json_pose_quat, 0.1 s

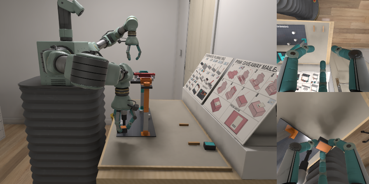R 330 -246 85, 0 0 -100, -98 -20 0, 33, tips 0 -24 146, 22 12 146, -21 12 146. L 355 358 338, 0 0 -100, -53 85 0, 53, tips 0 35 146, 29 -18 146, -29 -17 146. Base. Camera 391 -1045 455, 1 97 -25, 100 -1 1
{"right": {"position": [0.330, -0.246, 0.085], "rotation": [0.002, -0.773, 0.634, -0.001], "gripper": 0.033, "thumb": [0.000, -0.024, 0.146], "index": [0.022, 0.012, 0.146], "middle": [-0.021, 0.012, 0.146]}, "left": {"position": [0.355, 0.358, 0.338], "rotation": [0.002, -0.274, 0.962, -0.001], "gripper": 0.053, "thumb": [0.000, 0.035, 0.146], "index": [0.029, -0.018, 0.146], "middle": [-0.029, -0.017, 0.146]}, "base": [0.000, 0.000, 0.000]}

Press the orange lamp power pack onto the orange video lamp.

{"right": {"position": [0.338, -0.237, 0.154], "rotation": [0.000, -0.765, 0.644, 0.004], "gripper": 0.018, "thumb": [0.000, -0.012, 0.141], "index": [0.006, 0.003, 0.139], "middle": [-0.006, 0.003, 0.139]}, "left": {"thumb": [0.000, 0.034, 0.146], "index": [0.029, -0.018, 0.147]}}
